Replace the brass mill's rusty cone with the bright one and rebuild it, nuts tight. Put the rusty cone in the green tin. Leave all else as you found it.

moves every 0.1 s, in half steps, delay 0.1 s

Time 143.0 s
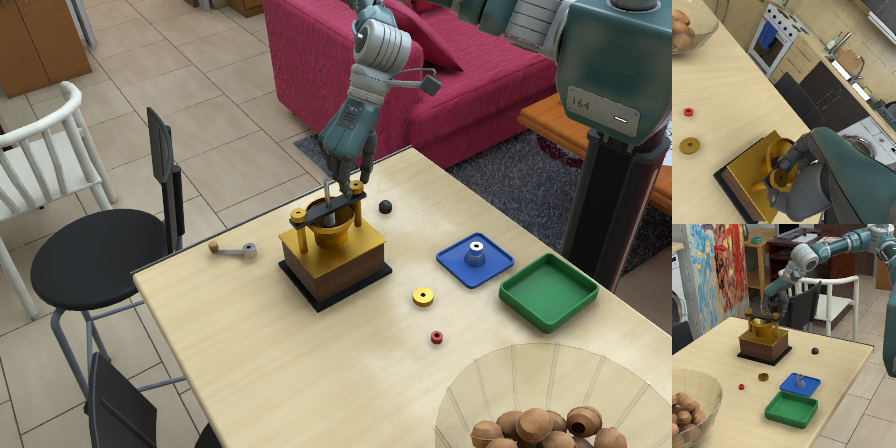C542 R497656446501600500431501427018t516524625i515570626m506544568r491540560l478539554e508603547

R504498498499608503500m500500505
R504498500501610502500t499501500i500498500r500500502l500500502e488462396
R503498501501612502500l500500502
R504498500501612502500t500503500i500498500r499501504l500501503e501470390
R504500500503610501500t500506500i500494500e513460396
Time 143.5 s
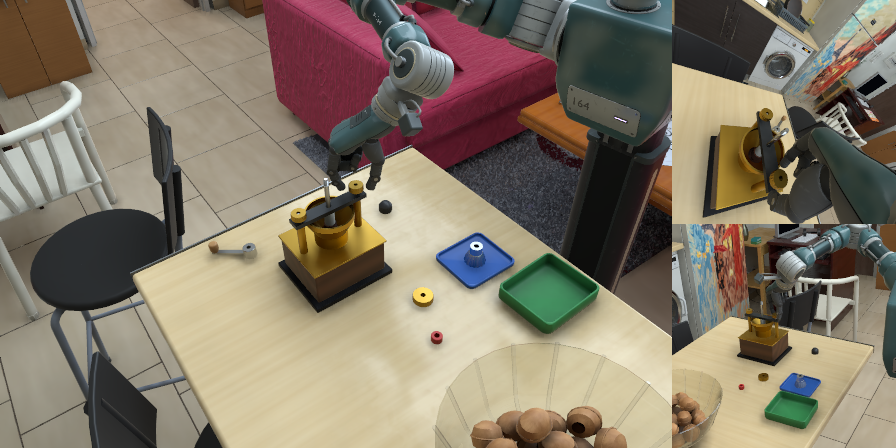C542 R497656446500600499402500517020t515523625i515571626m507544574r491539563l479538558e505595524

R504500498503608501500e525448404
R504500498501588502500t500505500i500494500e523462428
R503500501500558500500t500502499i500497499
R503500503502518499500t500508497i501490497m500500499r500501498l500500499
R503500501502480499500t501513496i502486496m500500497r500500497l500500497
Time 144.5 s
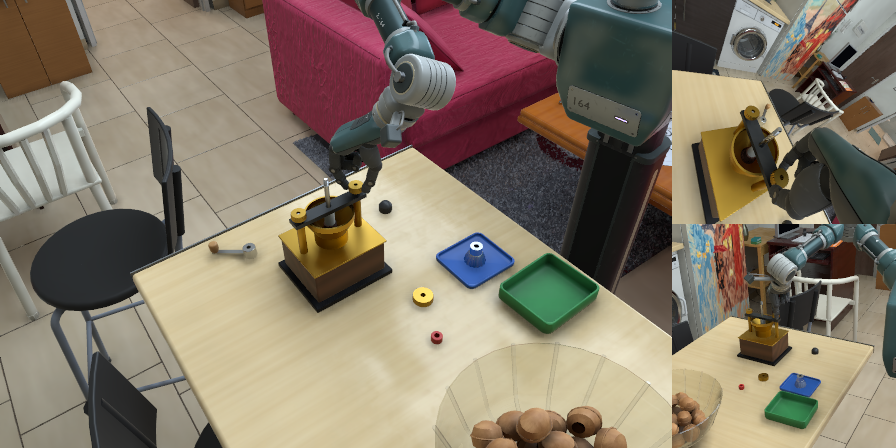C542 R497657446501600500403501525009t516530624i516564625m507544569r490540562l479540556e507587516

R502500499499388498500m500500497r500501497l500500498
R502500499499390498500m500500497l500501498e507544609
R502500499499392498500
R502500499498398501500m500500497r500501498l500501498
R502500499497408499500
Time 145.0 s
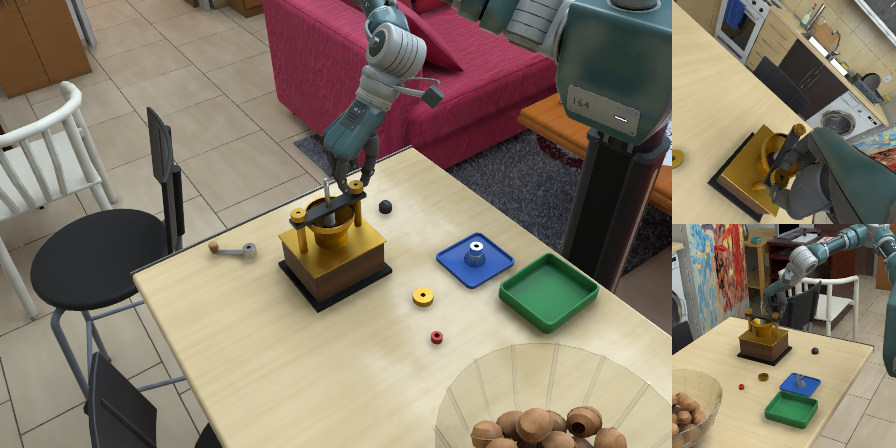C542 R497656446500600501427501432009t516530624i515564625m507544565r490541558l478541553e508596542

R502500499499418498500t500510497i501490497m500500499e508522532
R504500498499436498500t500502499i500498499m500500501r500500501l500500501
R504500498498456501500t500499500i500501500m500500502
R504500498498478501500t500499500i500502500r500499501
R504500498500492500500t500499500i500502500
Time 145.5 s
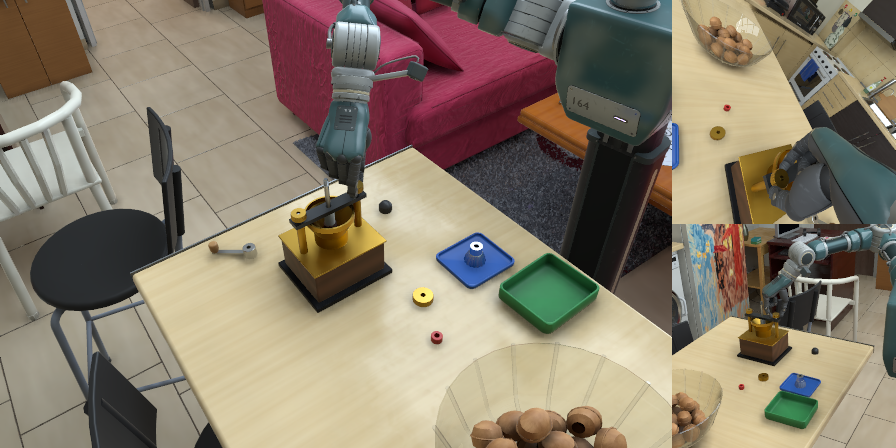C542 R497656446500600500476500403012t516528624i515565625m507544565r490541558l478541553e509603550

Rt500498500i500503500
Rt500498500
Rt500498500
Rr500500501l500499501
R503498501500510500500t499496500i500503500m500499504r500500503
R503496501500526500500m500500506r500500504l501498503
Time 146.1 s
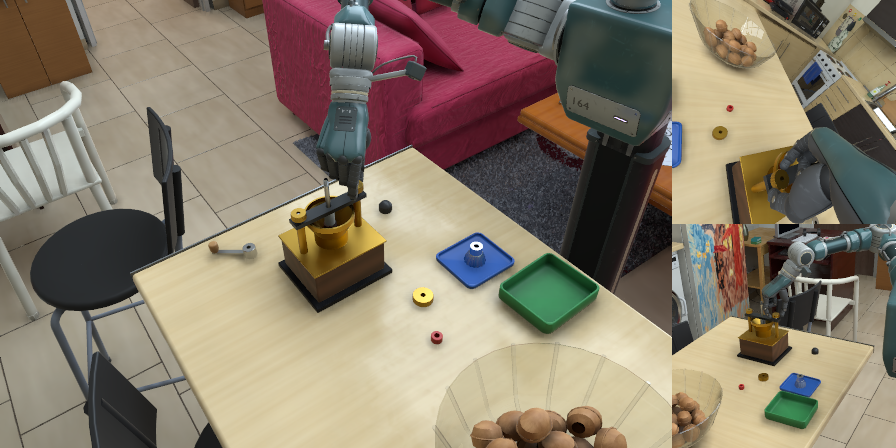C542 R497656445500600500477500403016t516525624i515568625m507544565r490541559l478541553e509603550

R505496502501548502500i500503500m499500506r500499503l501498503
R504498500501570502500m499500505r500499503l501499503e492502482
R504498500501584502500m500500502r500500502e482514471
R502498499500596500500m500500502r500500502l500500502
R504498498500604500500r500500502
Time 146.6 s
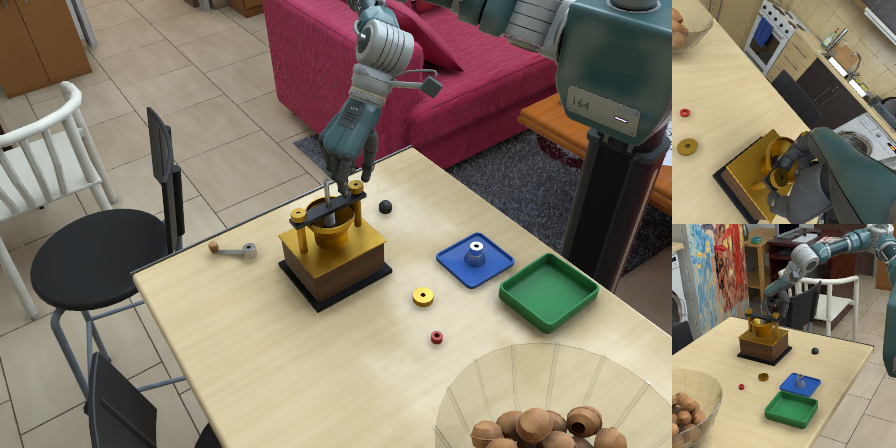C542 R497656446500600500429501430021t515522624i515572625m506543573r490540564l479539557e508603547

R505498498501608502500l500500502
R504500500501610502500t500502500i500499500r500501502e489464391
R504498500501612502500r500501501
R504498500503612501500t501507499i501494499m500500498r500501499l500501499e504464391
R504502500503610501500t500503500i500497500m500500501r499500500l501500500e521442394
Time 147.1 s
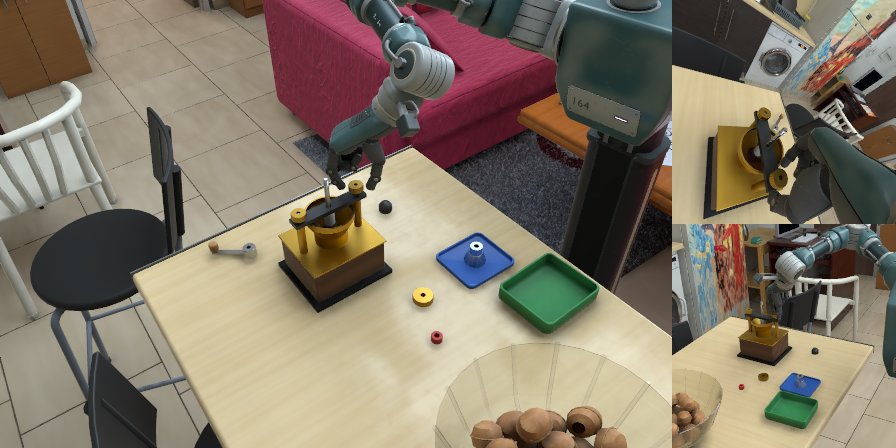C542 R497656446500600499402501521019t515523624i515572625m506543574r490540566l479539559e504596523

R504500498503604501500t500503501i500493501e527444409
R504498498501582502500t499502501i499493501l500500501
R503500501500552500500t500503500i500496500e499512468
R503502503500510500500t500501500
R504500500502472499500t500507498i501491497m500500499r500500499l501500499
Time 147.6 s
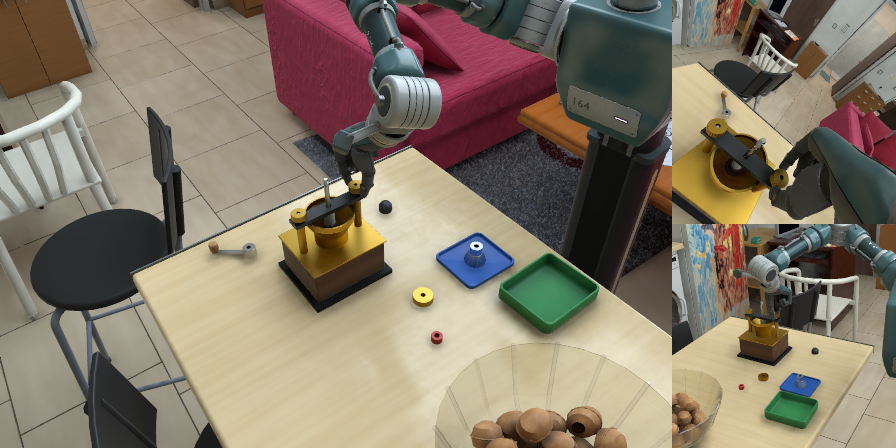C542 R497656446500600500439500580012t515528625i515566626m506543574r490540566l478539560e508588504

R504500500500436500500t501513496i502486496m500500497r500500497l501500497
R503500501499408498500t500510497i501490497
R503498501499394498500t499506498i501492498m500500497r500500497l501500497e496504585
R502498499500390500500t499507498i501491498m500500497r500500497l501501497
R504500498500388500500t500510498i502490498m500500497
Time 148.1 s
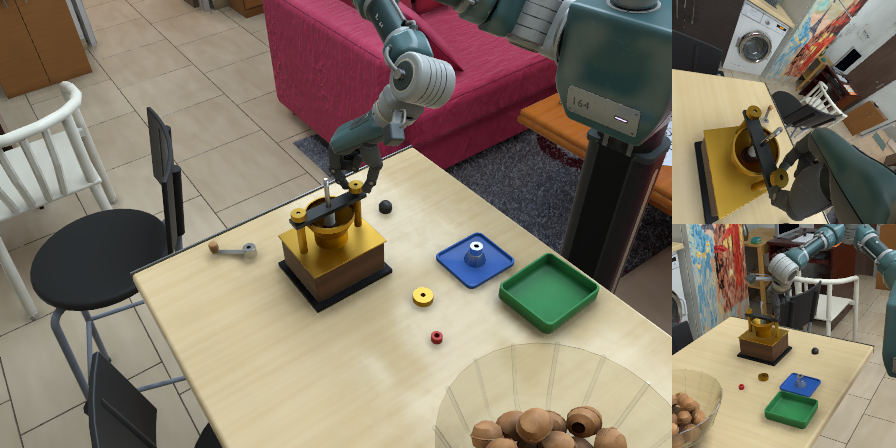C542 R497657446501600500402501521011t516529624i515565625m506543571r490540562l479539556e506589517

R504500500500388500500t500512497i502488497m500500497r500500497l500500498e505538609
R503500501499390498500t500513497i502486496m500500497r500501497l500500498
R504500498499392498500t500515496i502483495m500500497l500500498
R504500498499400498500t500516495i503482494m500500497r500501498l500501498e512540571
R504500498497410499500m500500497r500501498
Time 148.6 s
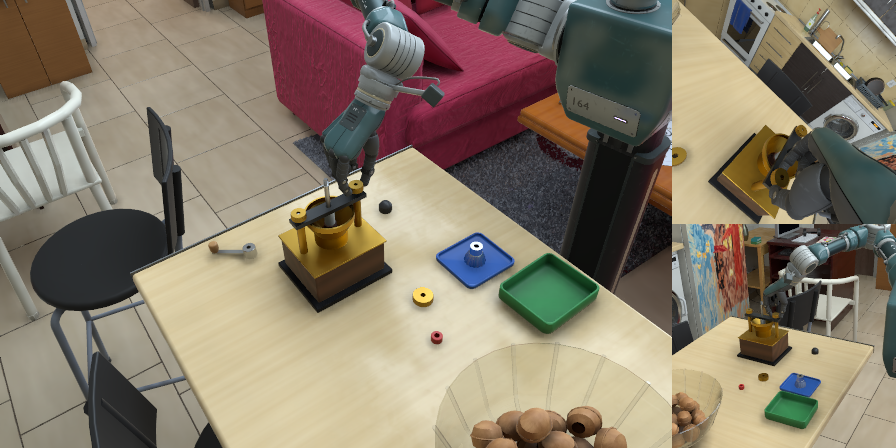C542 R497656446500600501429501429010t516530624i515564625m507544566r490541558l479540553e508598543

R504500498497422499500t500509498i502490498m500500499r500500499
R504500498499440498500t500501500i500499500m500500502r500500501l500499501
R504498498499468498500t500499500i500502500m500500502
R502498499500504500500t500498500i500502500r500500501e502492499
R501496502500538500500t500498500i500503500
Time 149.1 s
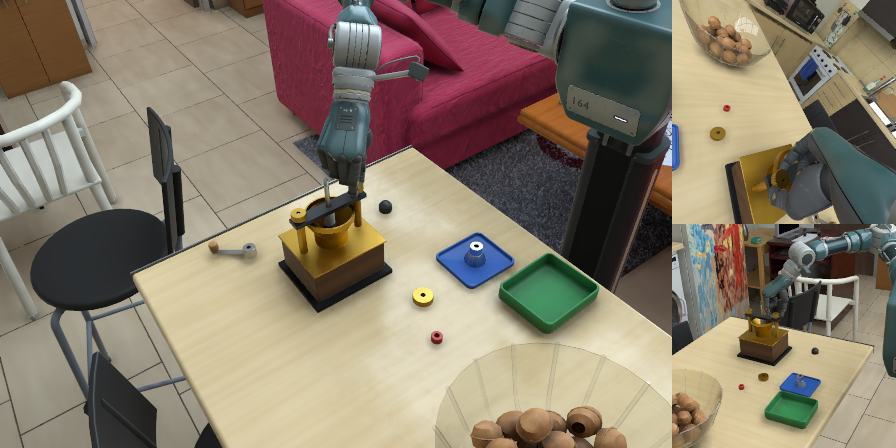C542 R497656446500600500473500404012t516528624i515565626m507543566r490541558l478540553e509604550

R503496501501564502500t500498500i500503500e496492486
R504498500501580502500t500495500i500506500m500500502r500500502l501500502e485510472
R504498498501594502500t499495500r500499504
R502498499501602502500m500500506r500499504l500501504
R504498498499608503500m500500506r500500504l500500503
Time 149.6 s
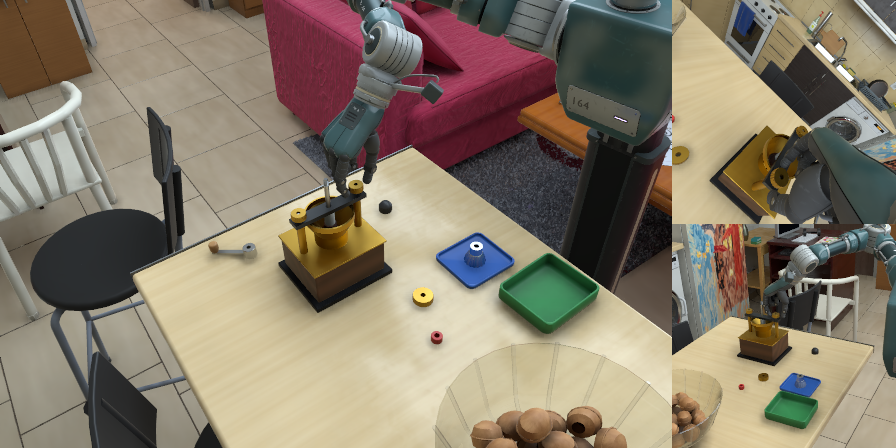C542 R497656446501600500419501442021t516522624i515572626m507543568r490540561l479540555e507602545

R504498500501612502500t500502500i500498500m500500505r500500504l500499504e489456393
R504498500501612502500t500506499i500495499e498454387
R504498498503612501500t500502500i500498500
R504500500503610501500t500504500i500495500e513464396
R504500500503608501500e524450406
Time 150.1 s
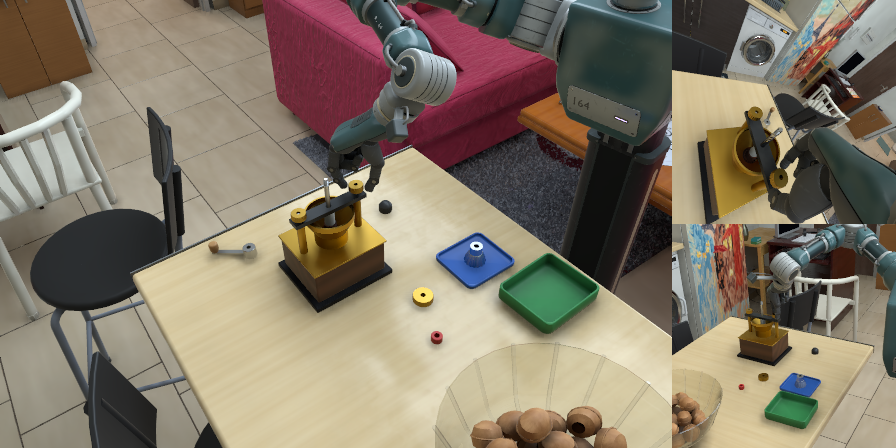C542 R497656446501600499407501537017t515525624i515570625m507543574r490540566l478539559e505593519

R504498500501586502500t500504500i500495500
R504500498501558502500t499504500i500495500
R503502501502522499500i500499500
R503500501500492500500t500501500i500496499
R503500501500464500500t501508498i501490497m500500498r500500498l501501499
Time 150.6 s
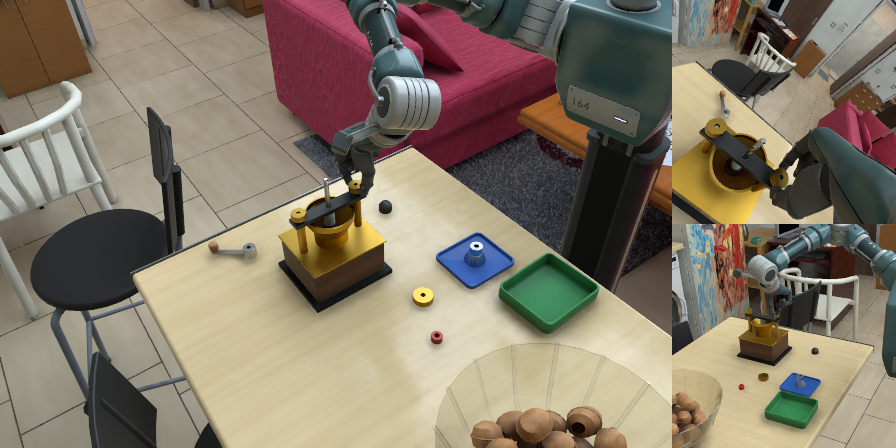C542 R497656446500600500439500579011t515529624i515566626m507543574r490540566l478539559e508588504

R503500501500442500500t502514496i502484495m500500497r500500497l501501497
R504500498500430500500t501516495i503484495m500500497
R503498501500428500500t501517495i503483495m500500497r500500497l501500498
R502498499500428500500m500500497r500500497l500500498
R502500499500428500500m500500497l500500498e498508564
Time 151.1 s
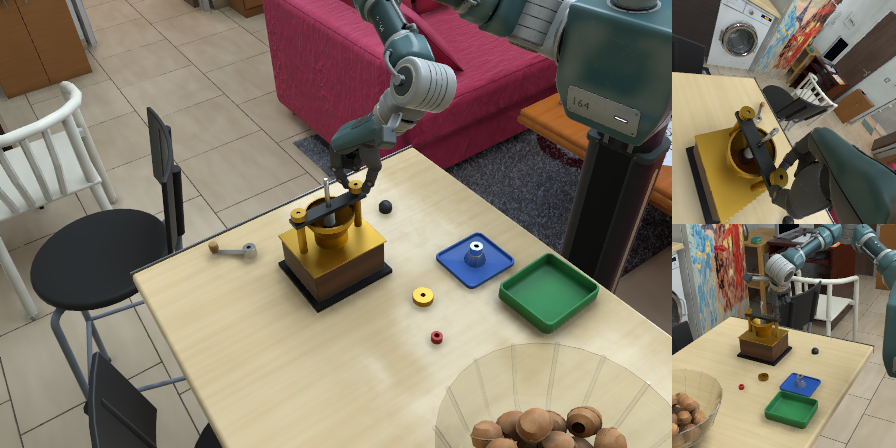C542 R497656446500600500406500535008t516530624i516563625m507543570r490540562l479540556e507588514

R504500498500428500500m500500497r500500497l500500498
R504500498499428498500
R502500499499428498500m500500497r500501497l500501498
R503500501500428500500e507526574
R504500498500428500500
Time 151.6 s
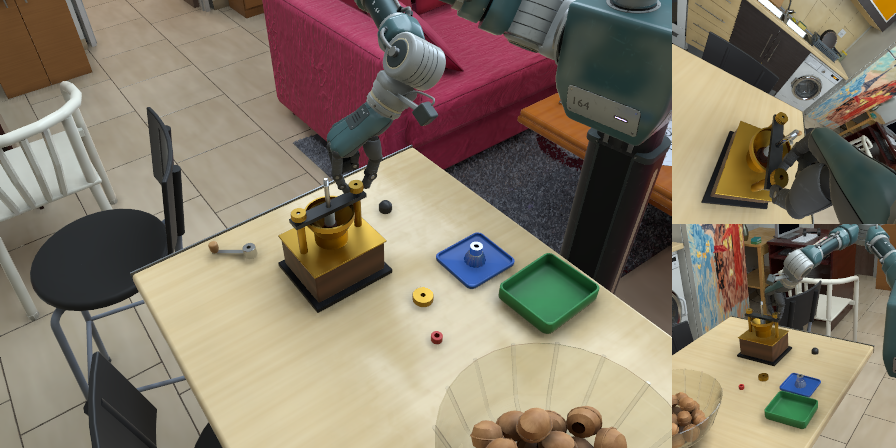C542 R497656446500600500405500470008t515530624i516563626m507544565r490541558l479540553e507593532

R504500498500426500500m500501498r499501499l500501498
R503502501499426498500
R504500500499428498500e510528546
R504500498500428500500r500501499
R504498498500430500500
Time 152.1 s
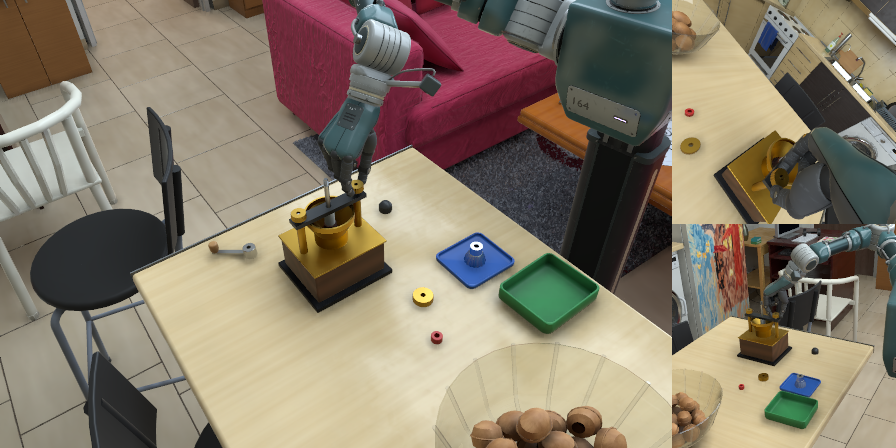C542 R497656446500600500443500418009t514530624i516563626m507545563r490542557l478542551e509600548

R504496498500444500500
R504496498500462500500
R504496498500478500500
hold
hold
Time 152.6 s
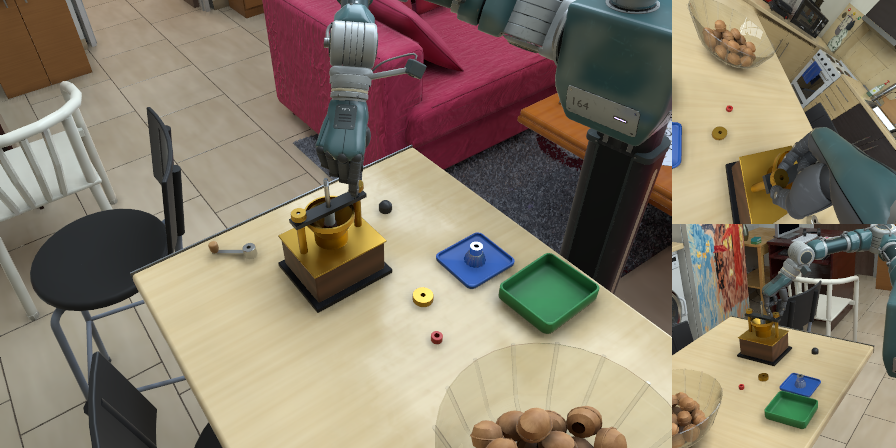C542 R497656446500600500478500402009t514530624i516563626m507545563r490542556l478542551e509604551

R504484500
R503472501e503488503
R492470512500504500500
R477478528500506500500t503517495r500501500
R460500548500516500500
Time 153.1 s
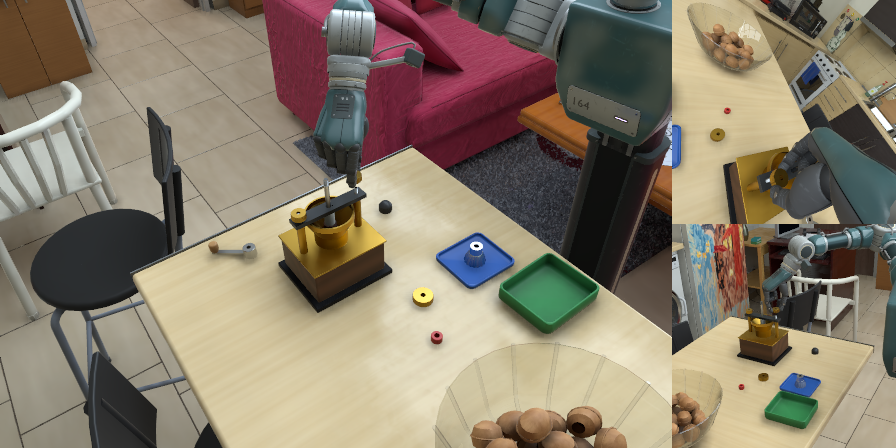C542 R495651447500600500476500403009t515530624i516563626m507545563r490542556l478542551e510602551

R447522563501526502500
R443542569501532502500
R443556569500534500500
R445566564500536500500
R448574560501538502500
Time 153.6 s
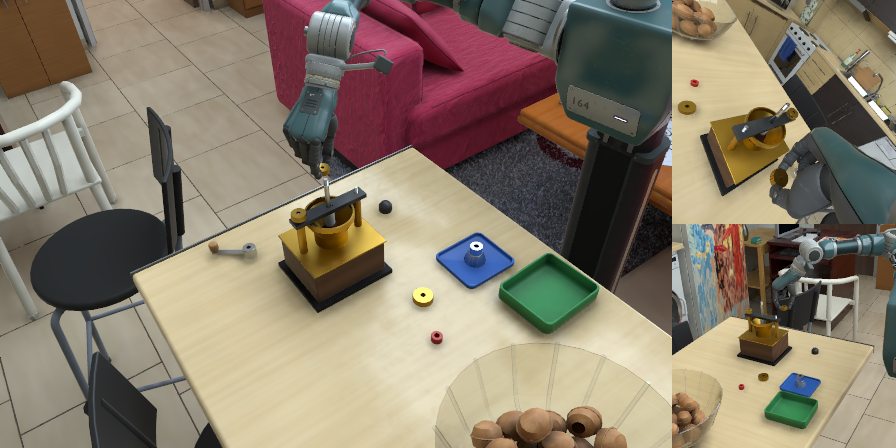C542 R481660464501600500453500412009t515530624i516563626m507545563r490543556l478542551e515611563

R454582553501538502500e514518522
R462588548501536502500e508518514
R472584535501532502500e500524504
R481582526501526502500e497520497
R489568514501516502500
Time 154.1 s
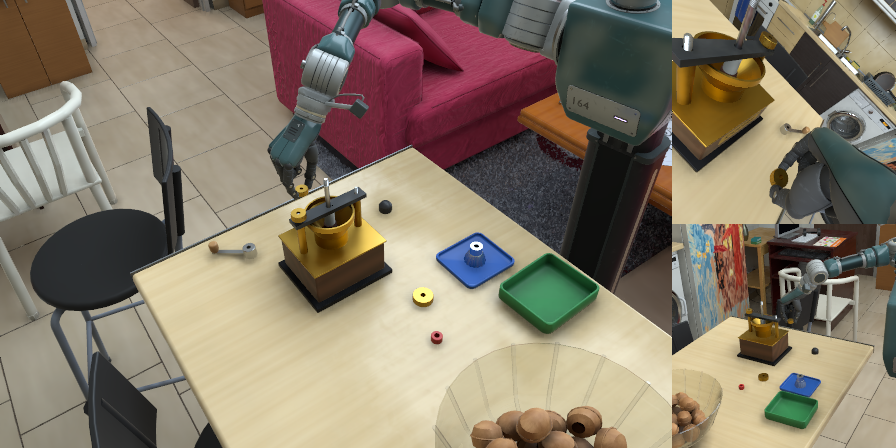C542 R470682476501600500427500431009t515530624i516563626m507545563r490543556l478542551e518618568

R498552505500508500500
R503538501500504500500
R503528501
R502516499
R504510500t502513496i501488496
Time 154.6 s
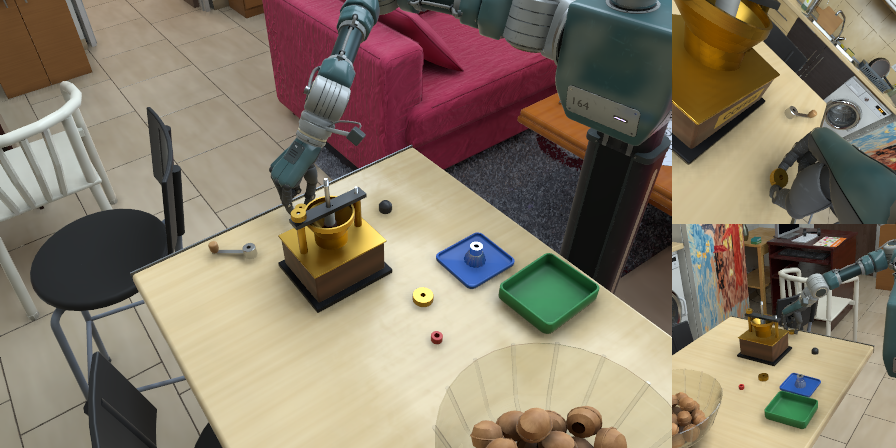C542 R468695477501600500423500436009t515530624i516563626m507545563r490543556l478542551e516619566

Rt501504499i501496499
Rt500499500i500501500
R502500499t500499500
Rt500498500i500501500
Rt500498500i500502500
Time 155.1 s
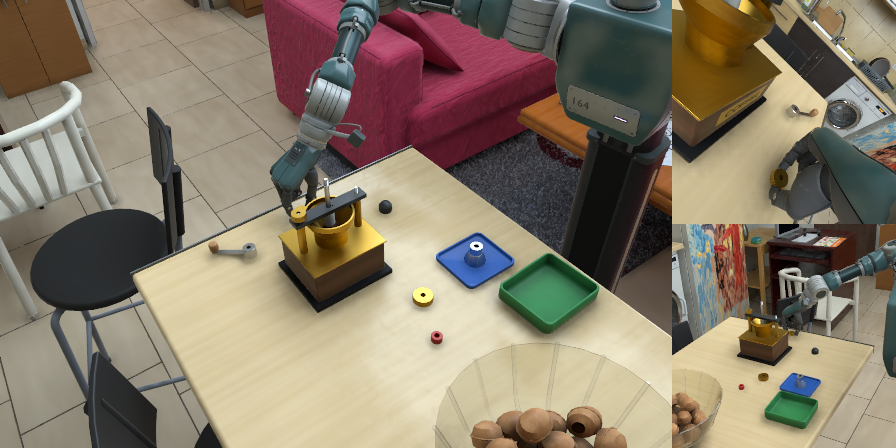C542 R468695477500600500423500436012t515528624i516565626m507545563r490543556l478542551e516620566

Rt500495500i500506500m500500502r500499501l500499501
Rt500493500i500509500m500499506r500500503
Rt500495500i500509500m500498507r500499504l500499504
Ri499507500m499499507r500499503
Ri499505500m499500505r500497504l501499506
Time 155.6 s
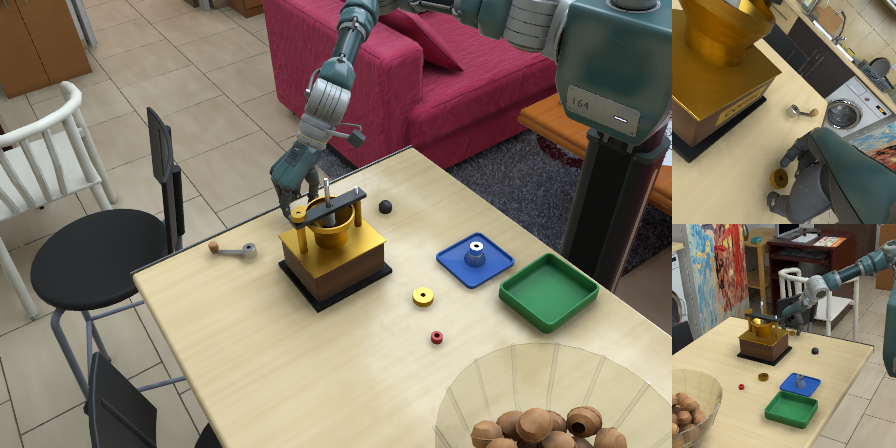C542 R468695477500600500423500436022t515521624i516573625m507543570r490542560l478540553e516620566

Ri499503500r500498504
Ri500501500m500501502l501499504
Rr500500502l500500502
Ri500499500r500500502
Rt500496500i500503500
R504498500
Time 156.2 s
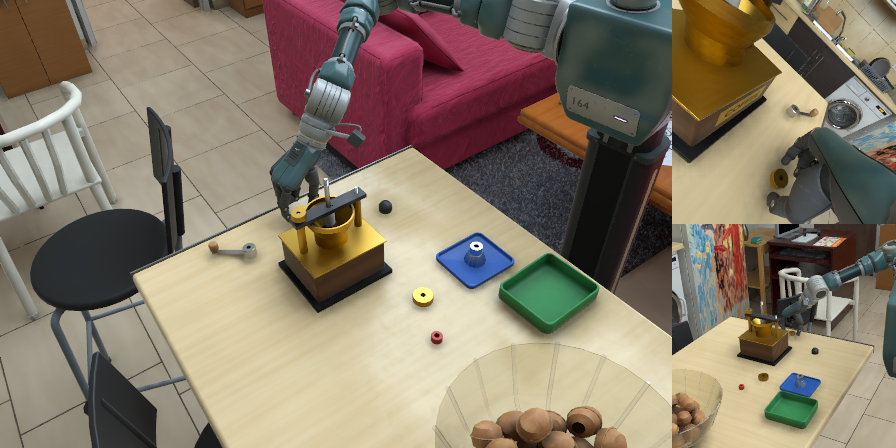C542 R468695477500600500423500436024t515521624i515576625m506544574r490540565l478539559e516620566

R504494500
R502482499
R502468499t500504500i500498500
R503446497500506500500i500495500
R505428491500512500500
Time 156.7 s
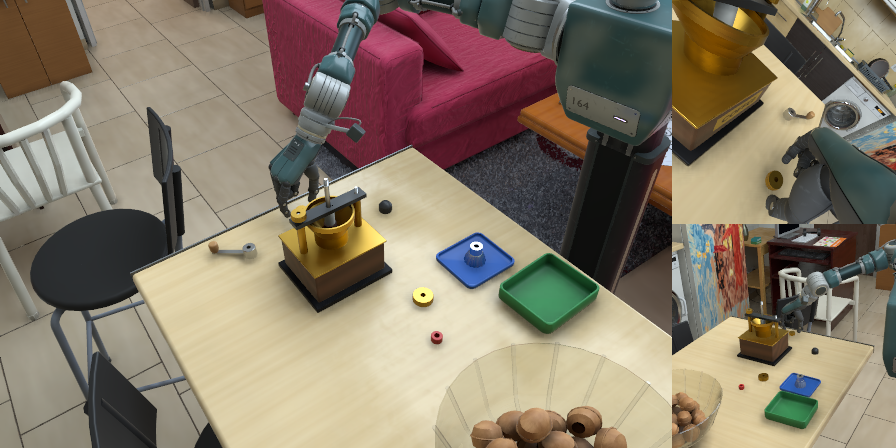C542 R468691477500600500423500436027t515519624i515578625m506544574r490540565l478539560e516619567

R505420482500522500500t499500500i500498500
R506422475500530500500t500505499i500496499
R505428467501536502500t500501500i500498500
R507432462501536502500t500504500i500496500
R508436455500536500500t501509498i501490498m500500497r500501498l501500498
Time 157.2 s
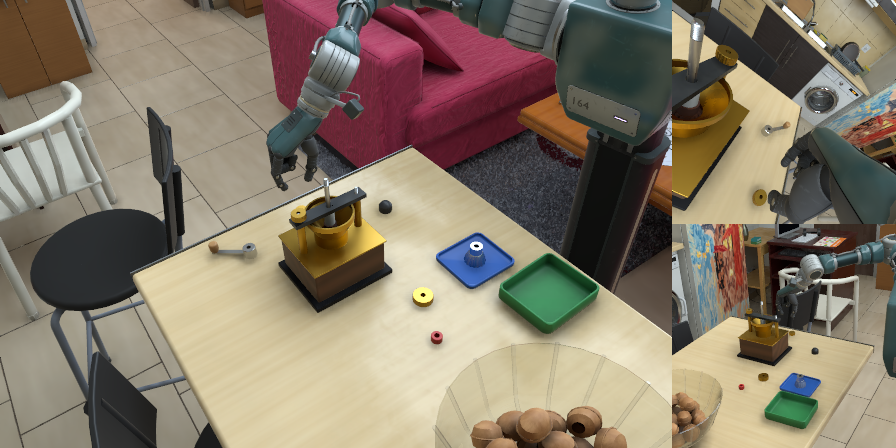C542 R469671471500600500410500457020t515523624i515573625m506544574r490540565l478539560e514615563

R507438453500538500500t500498500i500500501m500500501r500500501l501500500
R508440450501538502500i500503501m500500501r500500501
R509444448501536502500i499505501l500500501
R510448443502536499500
R510450439502538499500
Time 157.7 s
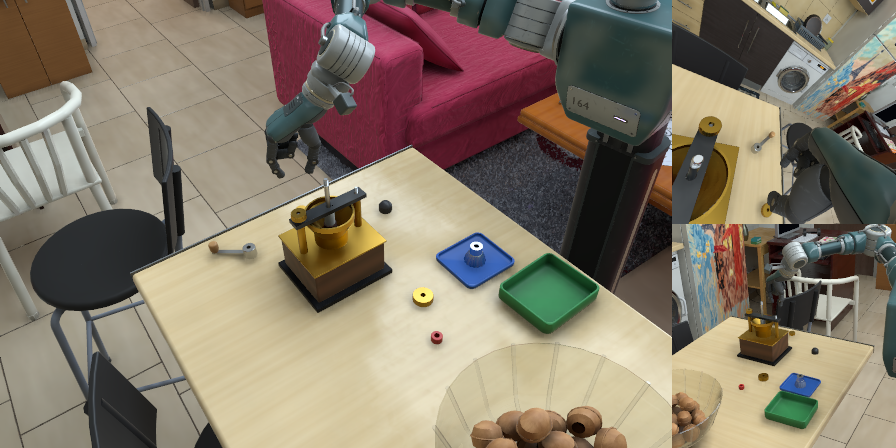C542 R470656459500600500401500489021t515522624i515572626m506544574r490540566l479539559e507606546

R511454436500538500500
R511460436501536502500e494462402
R512466433501536502500e499466400
R512474429500536500500e503476398
R511492432500530500500
